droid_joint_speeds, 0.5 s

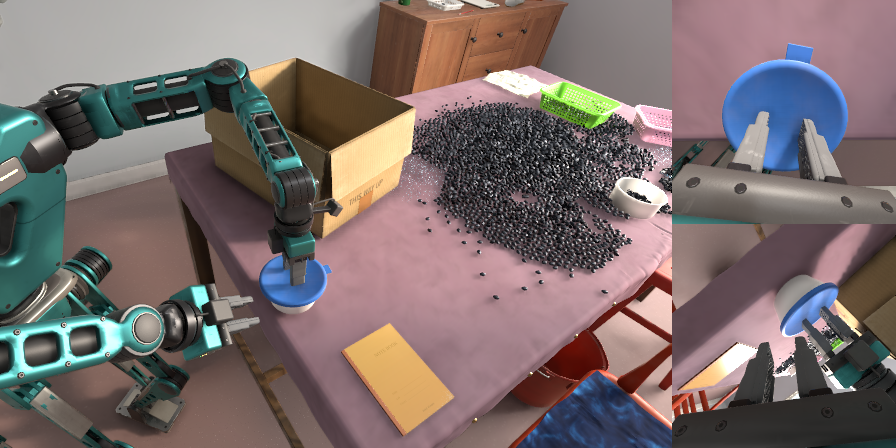R joints 117 19 -133 104 -114 1 -98, 488 58 124, 31 74 -60, -62 64 46, 26. L joints 104 38 -112 87 101 -77 -94, 512 211 78, 0 0 -100, 66 -75 0, 34. Torso joints 121. Camera 713 -289 688, -18 73 -66, 95 30 8

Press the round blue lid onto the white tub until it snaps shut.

[0.02, -0.03, -0.03, -0.02, 0.02, -0.03, 0.01, 0.73, -0.07, -0.03, -0.06, -0.03, -0.02, 0.10, -0.01, 0.64, -0.001]
